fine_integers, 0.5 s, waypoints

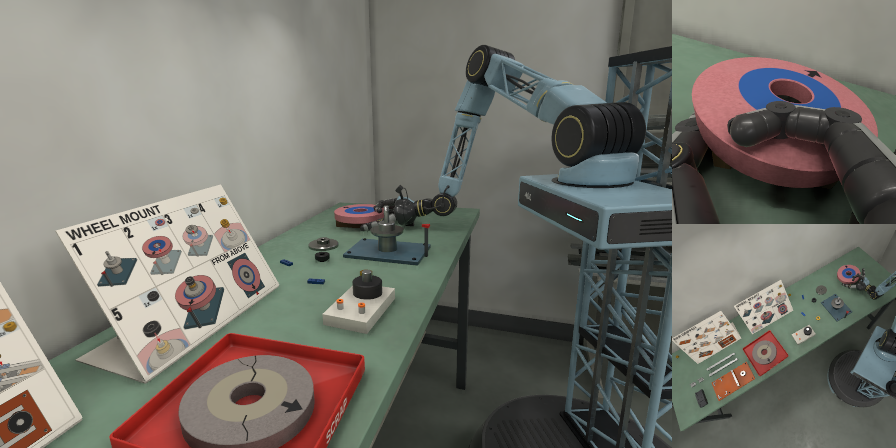R 525 -580 30, 91 -36 -21, -32 -93 18, 152, tips 0 -88 174, 30 -25 118, 0 126 156, -30 71 178. Camera 636 943 439, 2 -96 -27, -100 0 -6
52533,-57962,2990,21979,-2059,17115,15230,0,-8787,17438,3034,-2464,11842,0,12606,15557,-3034,7095,17823

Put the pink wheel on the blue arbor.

52612,-58037,4013,21750,-2035,17316,15230,0,-8443,17556,3034,-2602,12095,0,12601,15563,-3034,7045,17831
